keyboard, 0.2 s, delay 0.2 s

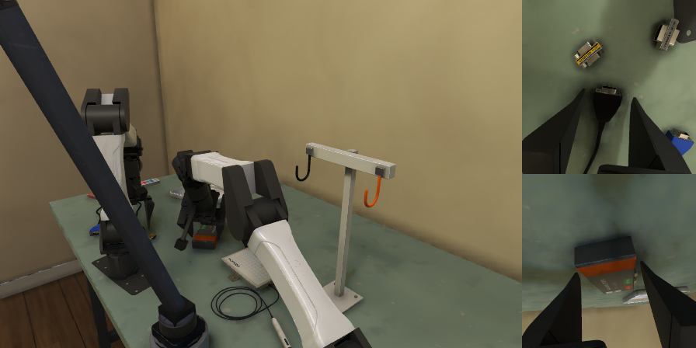R -153 473 835, 6 83 55, -99 -1 13, 75. L -362 484 898, 8 98 -20, -91 -1 -42, 58. Camera 506, 0 33 94, 100 0 0

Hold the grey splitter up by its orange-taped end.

R> d1 f6 s1 k1 L> f1
